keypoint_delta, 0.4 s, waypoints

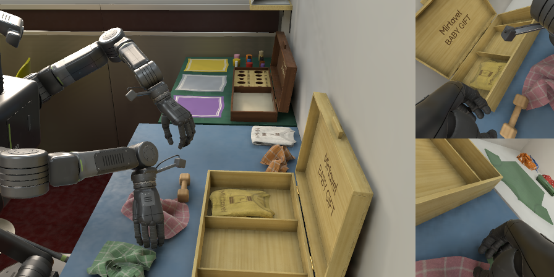R -144 736 827, 0 100 0, 24 0 -97, 21, tips 15 29 124, 21 64 125, 4 65 126, -12 65 121, -28 68 109. L -106 600 1106, 0 100 0, -83 0 56, 26, tips 15 -27 124, 21 -67 125, 4 -68 126, -12 -68 122, -28 -70 109. Base. Camera 1561, -1 47 88, 100 1 0

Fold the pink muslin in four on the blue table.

R500502502502499491498499510t500504500i500495500m500494500r500496500l500494500 L500500500t500500500m500500500r500500500l500500500 B500500500
